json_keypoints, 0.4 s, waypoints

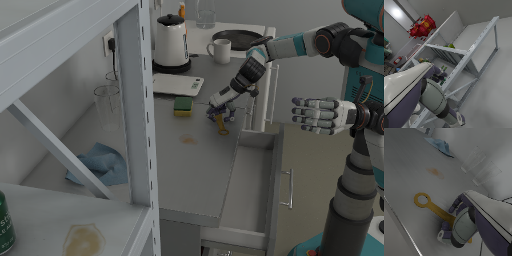R 404 -336 866, 1 0 -100, 91 -42 1, 8, tips 18 27 104, 18 67 104, 7 32 75, -8 28 69, -17 31 60. L 538 131 1193, 69 -72 4, -66 -65 -37, 93, tips 15 10 122, 21 -103 119, 4 -105 123, -13 -106 119, -28 -101 98. Camera 1181 702 1635, -46 -72 -52, -85 53 1
{"right": {"points": [402.5, -335.6, 986.1, 391.6, -330.1, 865.9, 416.6, -341.8, 866.3], "thumb": [17.6, 27.2, 104.0], "index": [17.9, 67.4, 104.4], "middle": [6.6, 32.1, 75.0], "ring": [-8.1, 28.1, 68.8], "little": [-16.8, 30.5, 60.0]}, "left": {"points": [455.1, 217.7, 1188.7, 500.1, 93.9, 1172.5, 575.3, 167.5, 1214.1], "thumb": [15.0, 9.7, 122.0], "index": [21.3, -103.4, 119.1], "middle": [4.0, -104.9, 122.9], "ring": [-12.6, -105.6, 119.4], "little": [-28.4, -101.5, 98.4]}}

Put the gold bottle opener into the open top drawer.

{"right": {"points": [403.4, -335.4, 992.8, 395.0, -331.5, 872.7, 413.1, -339.9, 872.9], "thumb": [17.6, 30.5, 103.1], "index": [18.5, 63.5, 103.2], "middle": [6.6, 32.2, 72.9], "ring": [-8.2, 27.9, 67.5], "little": [-16.5, 30.5, 60.2]}, "left": {"points": [456.9, 217.2, 1188.3, 501.8, 93.4, 1172.1, 577.0, 167.0, 1213.6]}}
